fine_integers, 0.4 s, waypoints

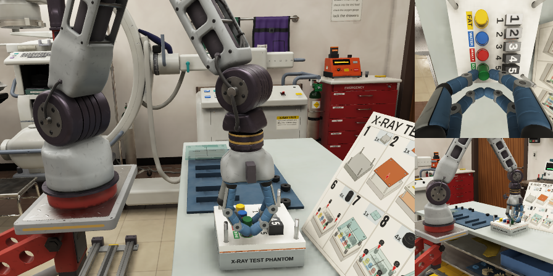R 642 -222 88, 3 0 -100, 100 -2 3, 14, tips 19 -15 146, 18 15 146, -18 6 143, -18 -6 144. Base. Camera 540 -774 405, 5 96 -26, 100 -6 -3
64225,-22243,8772,22284,21819,375,1441,1887,-1510,14649,1842,1530,14630,-1842,603,14349,-1842,-570,14356,0,0,0

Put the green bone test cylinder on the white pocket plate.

64225,-22243,8572,22149,21682,662,0,1884,-314,14169,1842,-187,13967,-1842,-155,14009,-1842,278,13985,-3,-17,-2
